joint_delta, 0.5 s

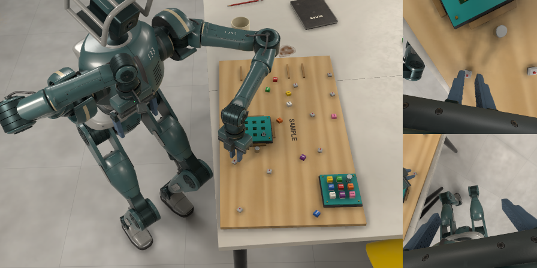R joints 142 41 -102 112 -46 98 -110, 322 -144 373, 0 0 -100, 0 -100 0, 110. L joints 87 38 -100 108 -96 79 -10, 423 137 52, 0 0 -100, 98 18 0, 19. Torso joints 311. Base. Camera 1239 -591 1450, -53 38 -76, 66 75 -8

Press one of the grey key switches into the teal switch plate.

L484495492498483487507490 B500500500
